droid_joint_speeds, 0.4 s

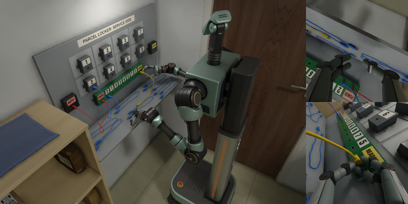R joints 19 18 77 107 -55 -58, 662 -187 976, 62 78 6, 30 -32 90, 0, tips 0 -11 143, 12 16 146, -12 -4 142. L joints -20 6 136 14 -64 -68, 469 205 892, 78 -19 -60, -10 91 -41, 26, tips 0 22 145, 12 -22 147, -12 -21 146. Torso joints 681. Base. Camera -266 965 1849, 47 -63 -62, -83 -56 -5

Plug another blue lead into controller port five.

[-0.30, 0.27, 0.32, 0.22, 0.12, 0.01, 0.79, 0.000, -0.013, 0.004, 0.000, 0.001, 0.003, 0.000, 0.032, 0.007, 0.00, 0.00, 0.00, 0.00, 0.00, 0.00, 0.79, 0.000, 0.000, 0.000, 0.000, 0.000, 0.000, 0.000, 0.000, 0.000, 0.000, 0.000, 0.000, -0.002]
